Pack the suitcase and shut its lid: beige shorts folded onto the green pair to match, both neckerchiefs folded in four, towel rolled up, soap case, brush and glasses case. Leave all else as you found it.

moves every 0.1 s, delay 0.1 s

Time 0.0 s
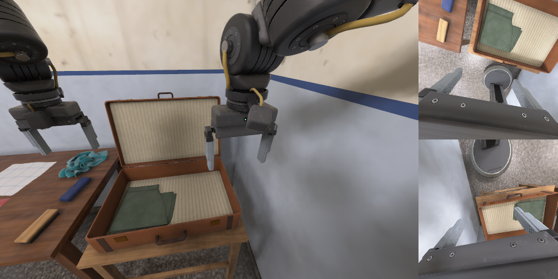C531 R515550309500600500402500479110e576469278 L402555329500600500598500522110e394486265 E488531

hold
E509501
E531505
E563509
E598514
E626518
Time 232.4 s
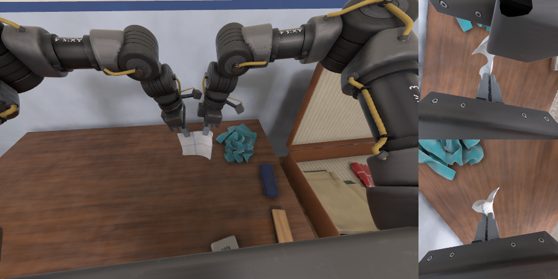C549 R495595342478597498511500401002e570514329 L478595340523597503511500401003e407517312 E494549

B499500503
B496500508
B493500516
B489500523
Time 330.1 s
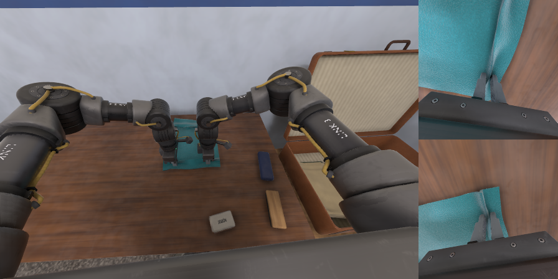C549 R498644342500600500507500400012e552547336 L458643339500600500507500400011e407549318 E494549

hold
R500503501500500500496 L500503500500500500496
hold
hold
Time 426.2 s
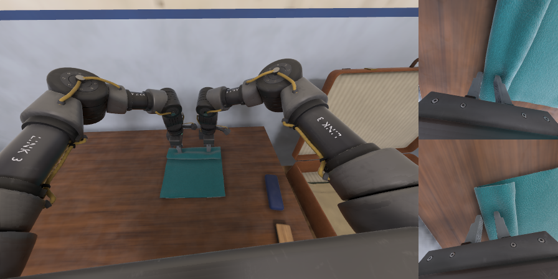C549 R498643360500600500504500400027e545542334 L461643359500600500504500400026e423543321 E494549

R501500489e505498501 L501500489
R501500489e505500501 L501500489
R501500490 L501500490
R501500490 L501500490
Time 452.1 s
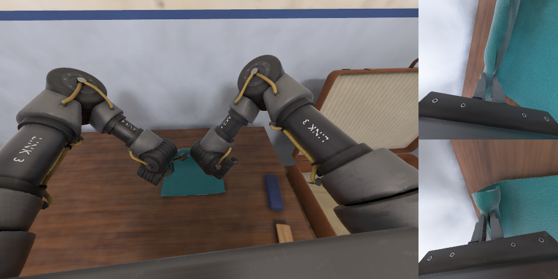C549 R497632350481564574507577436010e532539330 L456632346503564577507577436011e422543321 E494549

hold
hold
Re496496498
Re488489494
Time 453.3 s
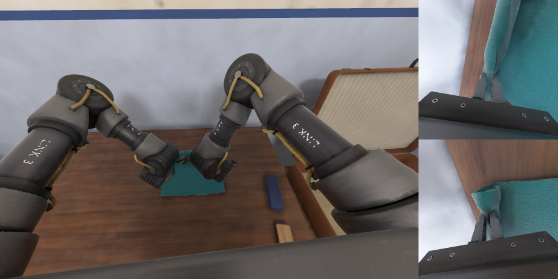C549 R497636349481564574507576436010e523537326 L457637344502564577507577436011e423547321 E494549

R502504490499500499500 L501505491e519500501
R502502488498500500500 L501502489498500500500e525497501
R502502486498500500500 L501502486e531499501
R502503486498500500500 L500503486498500500500e534497501
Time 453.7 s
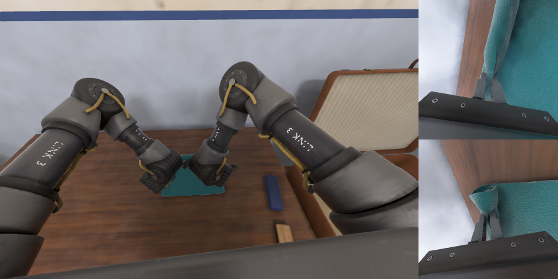C549 R498639345481565573507575435010e521540325 L457639341503565576507575435011e430548322 E494549

R502503487 L501503487e537497499
R502507488499501500500 L500507488498499501500e533502499
R501507491499501499500 L500506492e523503498
R501509497 L499508497e508506499
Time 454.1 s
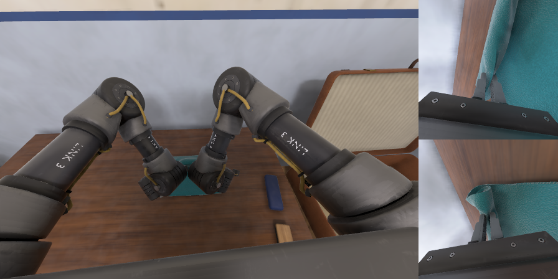C549 R498641340481567572507574433010e517543323 L458641335503567574507574433011e443548322 E494549

R500504505e509506506 L499504505e491500501
R500504509501500500500e516509509 L498504509501500500500
R500500512e519506511 L498500512
R500500510e515504509 L499500509
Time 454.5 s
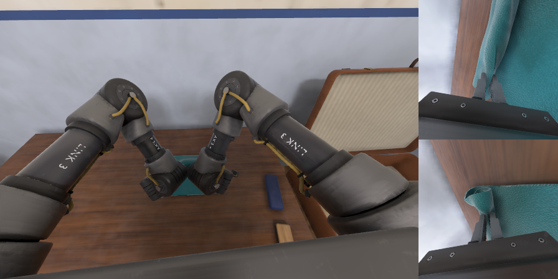C549 R498642340482567572507574433010e519545325 L457643336502567574507574433011e443548322 E494549

R500500506
hold
hold
R501501498496500500510e517499508 L499501499496500500510e472498500
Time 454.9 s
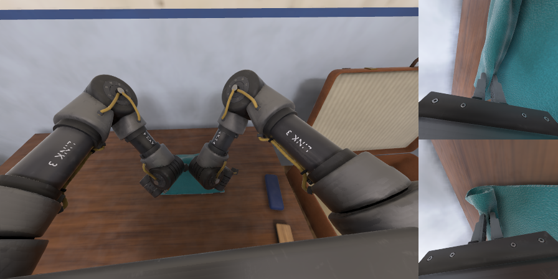C549 R498642343482567572507574433010e523545327 L457642338503567574507574433011e437547322 E494549

R501502497492500499515e532500514 L500502497492500500513e451500498
R501501496490500498500 L500501496490500499500e443502496
R500501495489500498504 L501501495489500499505e452504494
R500500493489500499500 L501499494489500499500e459505493
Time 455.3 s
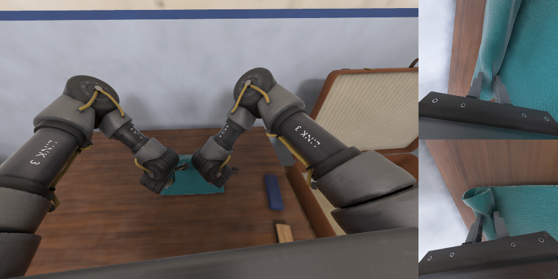C549 R498643341483573566508568427025e532546330 L457643337503573568508568427025e423547321 E494549

R500499492489500499504 L502499492489500499504e468505494
R500499492489500499500 L502499492489500499500e477500495
R501499492489501498505 L501500492489500499505
R501501491489501498500 L501500491489499500500
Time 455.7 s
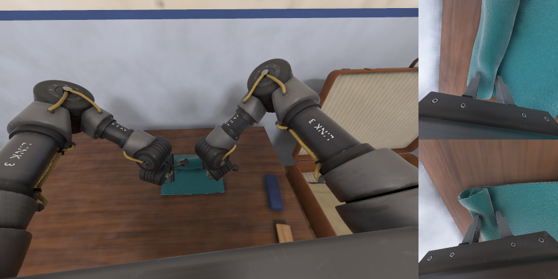C549 R498643339485583554509556418033e540542333 L458643334503583556508556417033e411549319 E494549

R501500490489500498505 L501500490490499500505
R501500488489500498500 L502499489489499500500
R502499488490501498500 L501499488489500500500
R500494492491501498500 L501495491491500500500
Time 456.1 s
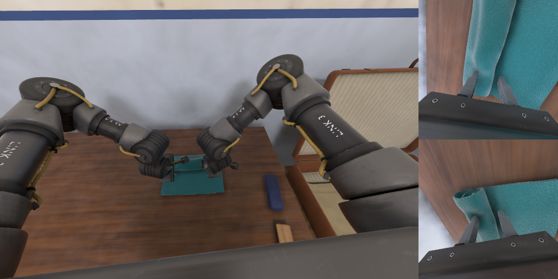C549 R499643335488590541510542410043e545540334 L458643330503590543510543410044e408546318 E494549

R500489497492500498503 L500489496492500500503
R500484499491500498500 L500484499490499501500
R501482500488501497500 L500482501487499501500
R500482505487501496500 L500482505486499501500
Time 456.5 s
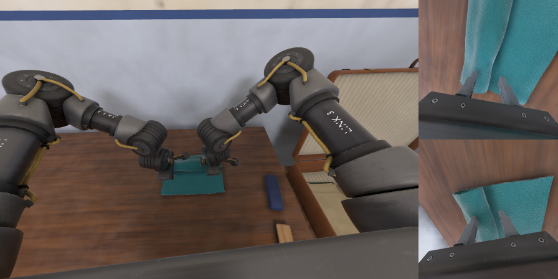C549 R499640332491595530511531405046e549536334 L458640328502595531510531405047e406541317 E494549

R499486510487500496503 L499485510486500501503
R498488516487500496500 L498488516487500501500
R498491521487500496500 L498491521487500501500
R498494520489500497500 L499494520489500501500
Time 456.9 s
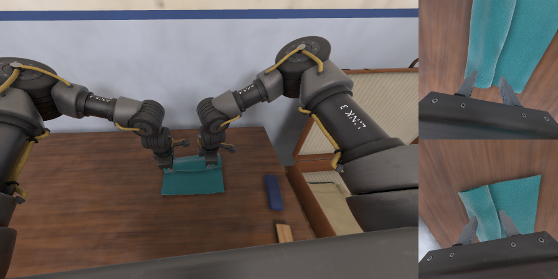C549 R499633336497599512511512401049e552531334 L458633332501599512510512401050e404535316 E494549

R498497516492500498500 L499497516492500501500
R499499509 L499499509496500500500
hold
R500500500500500500500
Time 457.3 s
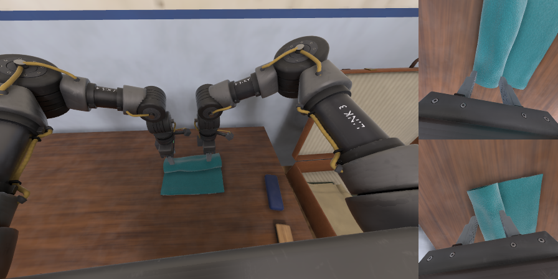C549 R498632342500600500511500401049e551531333 L457632338500600500510500401050e407535317 E494549

hold
R500500500
R501500500500500502508 L499500500500500498507
R503500500499500506500 L497500499500500495500
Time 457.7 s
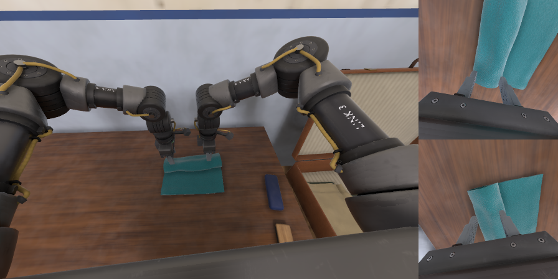C549 R498632343500600500511500401049e551532334 L457632338501600500510500401050e407535317 E494549

R507501500499500511520 L493501498501500490516
R510501500498500515500 L492501498502500485500e455509483
R512501500498500519513e558512501 L490501498502500481514e447513476
R511500500498500520500 L489500497502500480500e447516473
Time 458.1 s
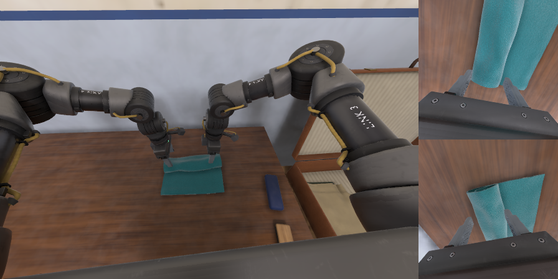C549 R500632343487599498511500401070e563534335 L455632338513599502510500401070e396537313 E494549

R510500499498500518507 L489500497501500482507
R508500499499501514500 L491500498501500485500
R505500500499501509500 L495500499501500490500
R503500500500500505500
